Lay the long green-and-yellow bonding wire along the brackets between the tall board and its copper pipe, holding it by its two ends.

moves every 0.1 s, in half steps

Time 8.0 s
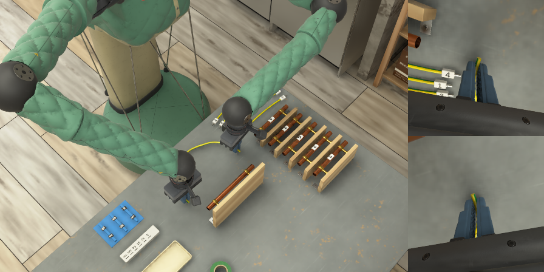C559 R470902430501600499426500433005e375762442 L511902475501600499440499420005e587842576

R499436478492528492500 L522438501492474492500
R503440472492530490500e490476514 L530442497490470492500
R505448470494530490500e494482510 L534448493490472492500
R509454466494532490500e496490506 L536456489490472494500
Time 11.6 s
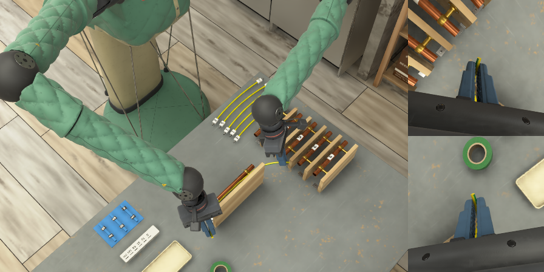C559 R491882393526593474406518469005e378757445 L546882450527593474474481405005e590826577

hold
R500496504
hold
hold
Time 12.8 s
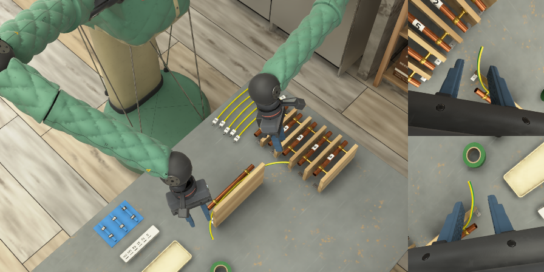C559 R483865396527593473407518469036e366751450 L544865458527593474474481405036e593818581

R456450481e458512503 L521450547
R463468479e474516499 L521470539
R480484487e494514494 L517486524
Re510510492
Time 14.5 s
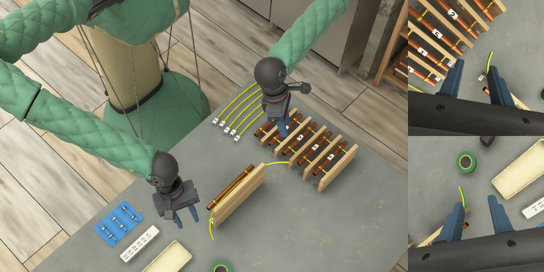C559 R476859392527593474407518469036e355752452 L547859465527593474474481405036e597815588

hold
hold
hold
hold
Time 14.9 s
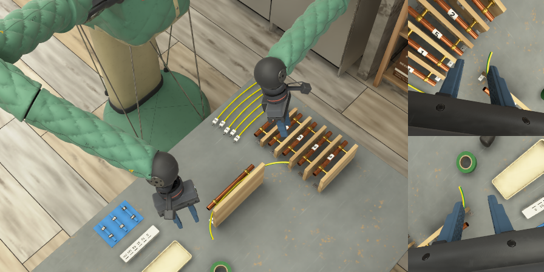C559 R476859392527593474407518469036e355752452 L547859465527593474474481405036e597815588

done
